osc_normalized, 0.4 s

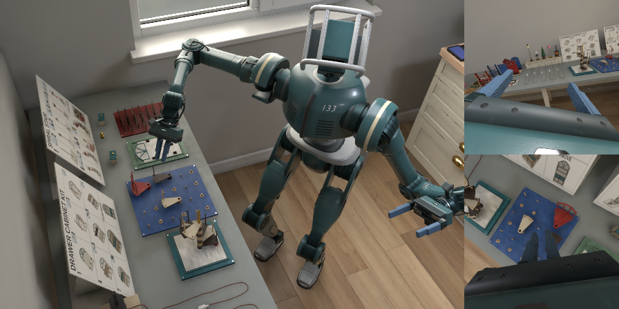R 467 -388 163, 52 11 -85, 20 -98 0, 15. L 319 435 287, 86 -51 -7, -49 -77 -41, 110. Base. Camera 1294 454 1411, -58 -38 -73, -58 82 4

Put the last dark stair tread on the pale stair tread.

[-0.162, -0.272, -0.288, 0.001, -0.011, -0.160, 0.73, 0.000, 0.000, 0.000, 0.000, 0.000, 0.000, -1.00, 0.000, 0.000, 0.000]
